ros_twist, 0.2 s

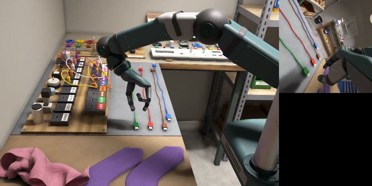R 303 438 88, -44 -1 -90, 0 -100 1, 14, tips 15 26 125, 15 67 125, 6 44 74. Base. Camera -510 523 608, 87 -9 -49, -7 -100 6

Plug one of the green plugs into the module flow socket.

twist: {linear: {x: 0.011, y: 0.020, z: -0.080}, angular: {x: 0.00, y: 0.00, z: 0.00}}
gripper: {position: 0.014}
thumb: {thumb_x: 0.000, thumb_y: 0.000, thumb_z: 0.000}
index: {index_x: 0.000, index_y: 0.000, index_z: 0.000}
middle: {middle_x: 0.000, middle_y: 0.000, middle_z: 0.000}
cmd_vel: {linear: {x: 0.000, y: 0.000}, angular: {z: 0.00}}
